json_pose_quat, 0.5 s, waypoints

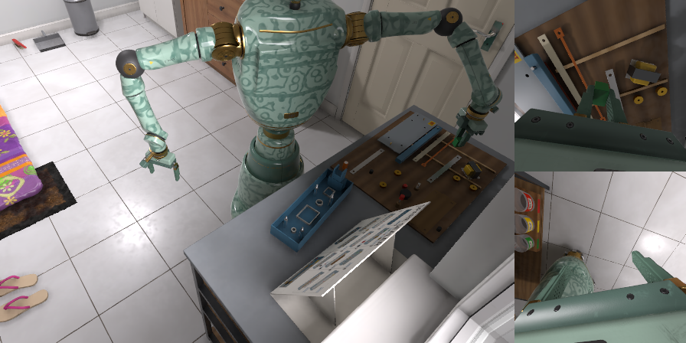R 103 -523 682, 0 0 -100, -56 -83 0, 110. L 391 618 900, 1 0 -100, 99 -14 1, 23. Base. Camera 1166 -434 1798, -65 20 -73, 25 97 3
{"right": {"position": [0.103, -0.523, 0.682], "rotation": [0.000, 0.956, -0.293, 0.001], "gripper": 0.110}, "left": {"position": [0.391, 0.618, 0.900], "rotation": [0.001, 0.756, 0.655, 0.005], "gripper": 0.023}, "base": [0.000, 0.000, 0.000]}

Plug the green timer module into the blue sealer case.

{"right": {"position": [0.102, -0.523, 0.682]}, "left": {"position": [0.390, 0.617, 0.920], "rotation": [0.000, 0.756, 0.655, 0.004], "gripper": 0.000}}
